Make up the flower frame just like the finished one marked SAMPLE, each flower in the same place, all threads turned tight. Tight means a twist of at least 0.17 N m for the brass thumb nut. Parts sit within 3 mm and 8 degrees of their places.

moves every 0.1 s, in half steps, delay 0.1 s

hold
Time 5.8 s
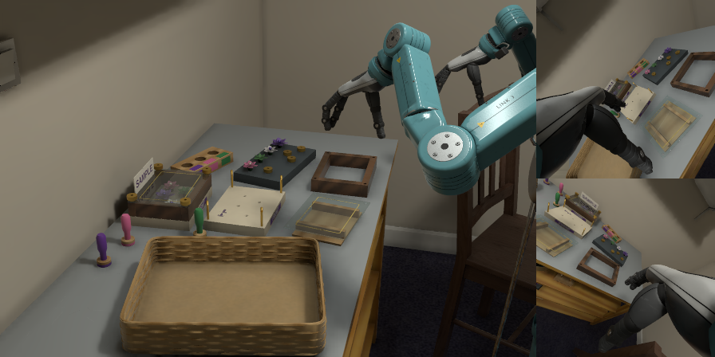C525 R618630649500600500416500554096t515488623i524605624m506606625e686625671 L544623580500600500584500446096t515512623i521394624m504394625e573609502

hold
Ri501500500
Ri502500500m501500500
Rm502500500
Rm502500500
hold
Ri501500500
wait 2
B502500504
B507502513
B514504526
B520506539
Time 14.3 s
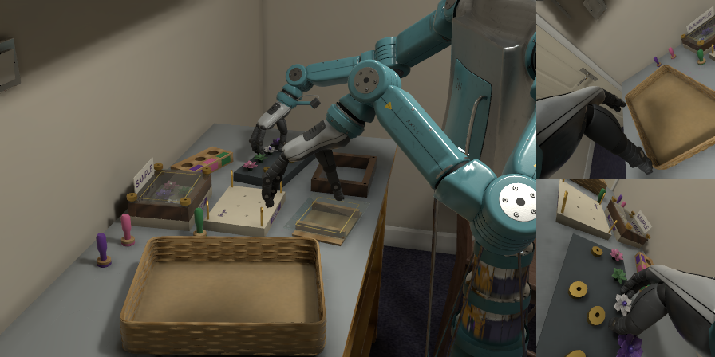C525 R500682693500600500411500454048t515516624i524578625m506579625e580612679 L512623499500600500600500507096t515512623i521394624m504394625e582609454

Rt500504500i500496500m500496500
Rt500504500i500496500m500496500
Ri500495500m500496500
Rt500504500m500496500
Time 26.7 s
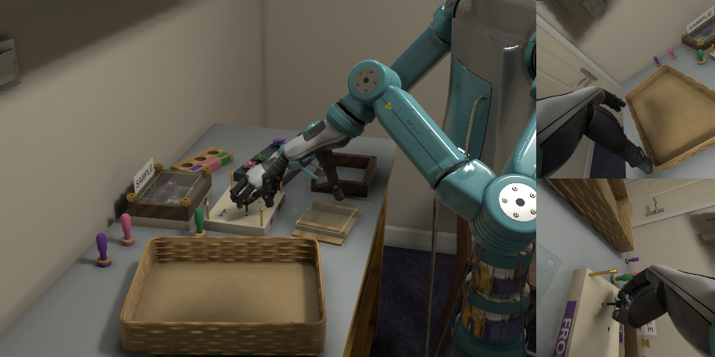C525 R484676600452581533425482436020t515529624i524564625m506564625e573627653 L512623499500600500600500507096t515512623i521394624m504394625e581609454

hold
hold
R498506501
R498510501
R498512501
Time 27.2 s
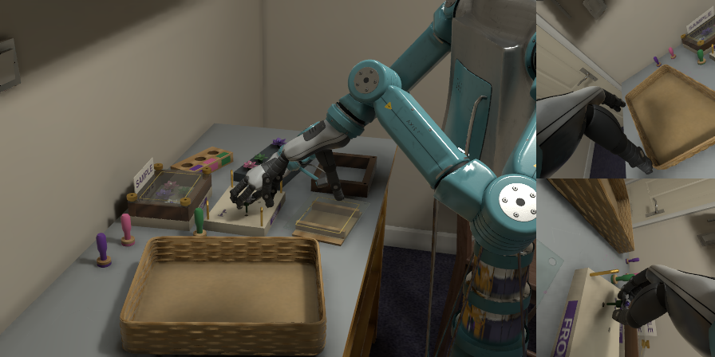C525 R484677600452581533425482436020t515529624i524564625m506564625e573627652 L512623499500600500600500507096t515512623i521394624m504394625e581609454

R500512500
R500514500
R500514500
R500514500
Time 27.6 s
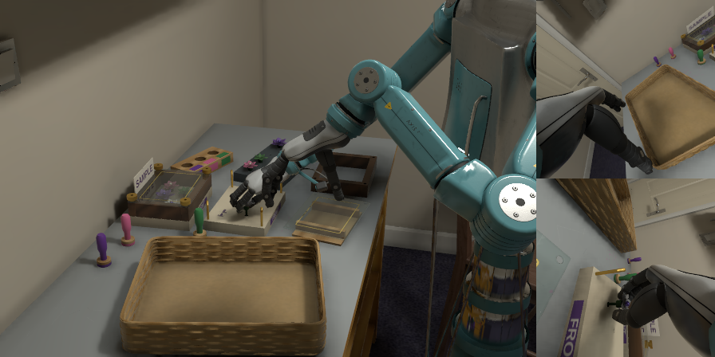C525 R483680600452581533425482436020t515529624i524564625m506564625e573628651 L512623499500600500600500507096t515512623i521394624m504394625e581609454

R500512500
hold
R500502500
hold
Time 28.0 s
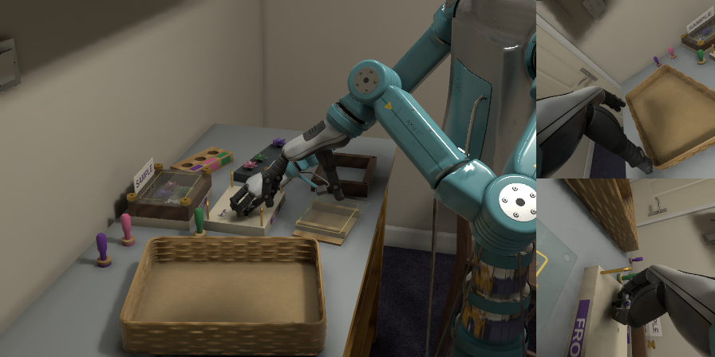C525 R483681600452581533425482436020t515529624i524564625m506564625e573629650 L512623499500600500600500507096t515512623i521394624m504394625e581609454

hold
R500498500t500498500i500502500m500503500
R500496500
R500496500t500492500i500508500m500508500
Rt500488500i500512500m500512500
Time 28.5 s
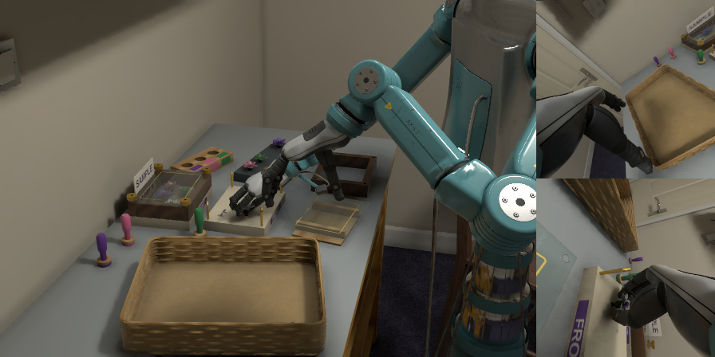C525 R483681600452581533425482436024t515528624i524566625m506567625e573629651 L512623499500600500600500507096t515512623i521394624m504394625e581609454

Rt500488500i500512500m500512500
hold
hold
hold
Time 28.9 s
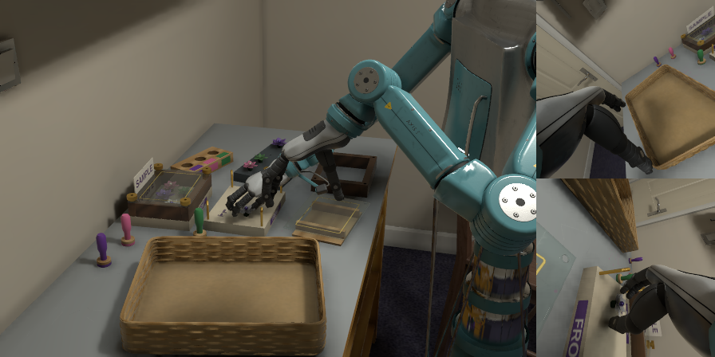C525 R483681600452581533425482436049t515515624i524579625m506579625e573629651 L512623499500600500600500507096t515512623i521394624m504394625e581609454

hold
R500496500
R500480500
R500464500
R498462501495500496500
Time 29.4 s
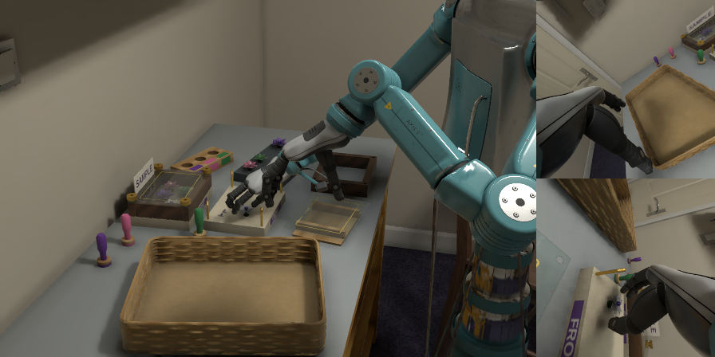C525 R483678600452581533425482436050t515515624i524579625m506580625e573628651 L512623499500600500600500507096t515512623i521394624m504394625e581609454

R499470503487500491500
R498480504479500485500
R498488504471500480500
R496492505468500480500e485472529
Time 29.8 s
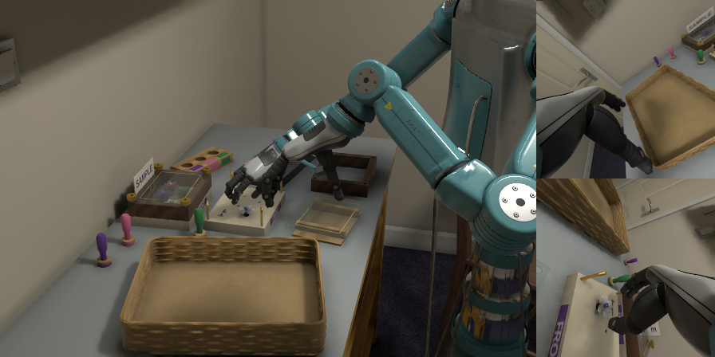C525 R484673600459588524424481438050t515515624i524579625m506580625e571625655 L512623499500600500600500507096t515512623i521394624m504394625e581609454

R496494505467500478500e484470527
R496496505467498478500
R496496509470500479500
R498490520473500479500
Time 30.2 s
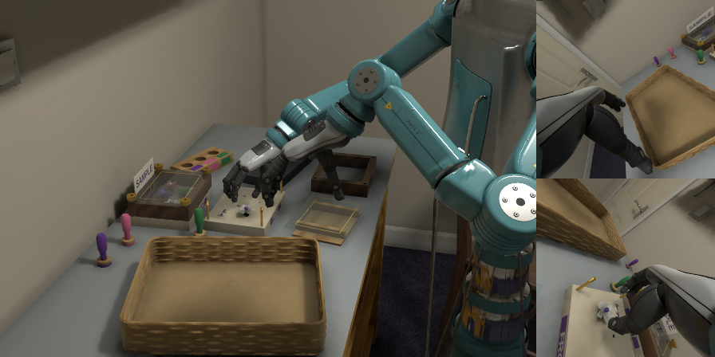C525 R483672600473596501421479443050t515515624i524579625m506580625e569619661 L512623499500600500600500507096t515512623i521394624m504394625e582609454

R498484534477500482500
R499474565489504486500
R501470592500506488500
R504470604505504490500
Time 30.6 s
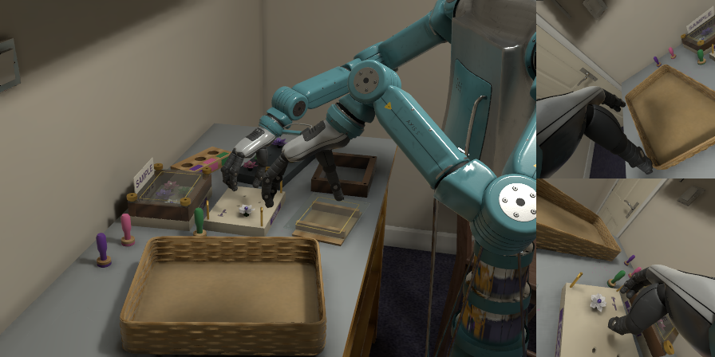C525 R484668610484598490417482447050t515515624i524579625m506580625e568612668 L512623499500600500600500507096t515512623i521394624m504394625e582609454

R504474607506504491500
R502484608506506491500
R501492610505506490500
R501500610505504490500
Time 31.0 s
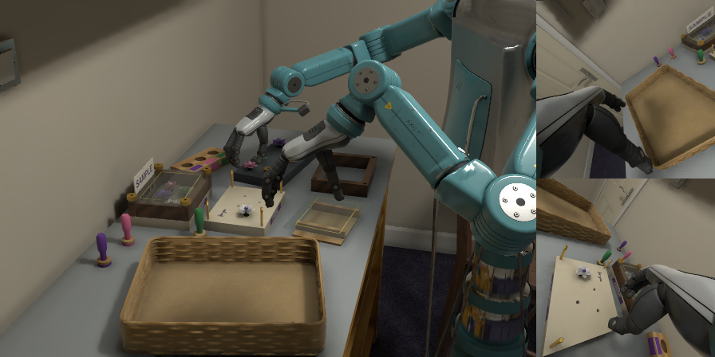C525 R485663633491599495414489449050t515515624i524579625m506580625e571603679 L512623499500600500600500507096t515512623i521394624m504394625e582609454

R503508609505504490500
R503524605506506491500
R503536598505506492500
R502536574503504493500
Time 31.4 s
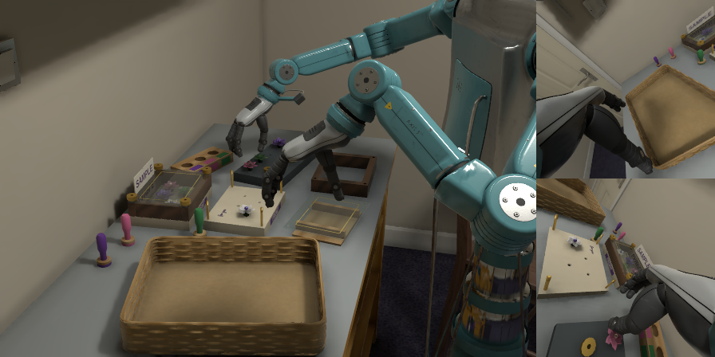C525 R486668659498600499412498453050t515515624i524579625m506580625e574600683 L512623499500600500600500507096t515512623i521394624m504394625e582609454

R501528549502502496500
R500516526
hold
hold
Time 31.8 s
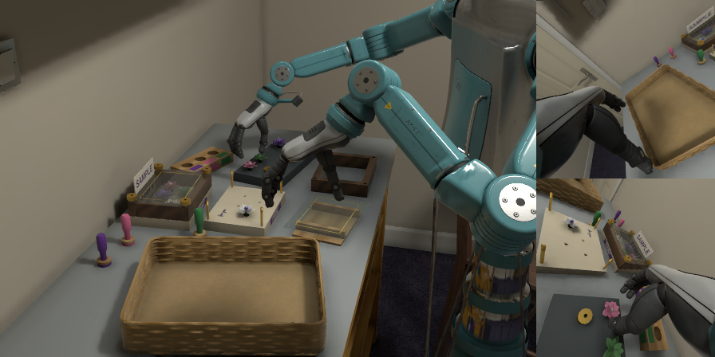C525 R486671665500600499412500453050t515515624i524579625m506580625e574601682 L512623499500600500600500507096t515512623i521394624m504394625e582609454

hold
R500518500502500499500
R498534501502502499500
R498538501
R498532501
